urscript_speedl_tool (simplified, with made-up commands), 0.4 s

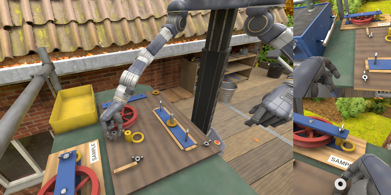R -153 418 395, 16 91 -39, -93 0 -38, 7, tips 14 31 124, 17 62 125, 6 44 64, -10 41 57, -22 41 52. L 321 314 350, -31 90 29, 68 -1 74, 36, tips 15 -12 112, 15 -82 113, 6 -44 74, -10 -40 66, -21 -39 60. Base. Camera 1266, -3 52 85, 100 5 0

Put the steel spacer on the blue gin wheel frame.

right: speedl(in_tool([0.082, -0.067, -0.101, 0.05, 0.00, -0.09]), a=5)
right: rq_move(255)
right: set_thumb([0.000, 0.000, 0.000])
right: set_index([0.000, 0.000, 0.000])
right: set_middle([0.000, 0.003, -0.001])
right: set_ring([-0.002, 0.001, 0.000])
right: set_little([-0.001, 0.002, -0.002])
left: speedl(in_tool([0.001, 0.000, 0.000, 0.00, 0.00, 0.00]), a=5)
left: rq_move(160)
left: set_thumb([0.000, 0.000, 0.000])
left: set_index([0.000, 0.000, 0.000])
left: set_middle([0.000, 0.000, 0.000])
left: set_ring([0.000, 0.000, 0.000])
left: set_little([0.000, 0.000, 0.000])
set_base([0.000, 0.000, 0.000])
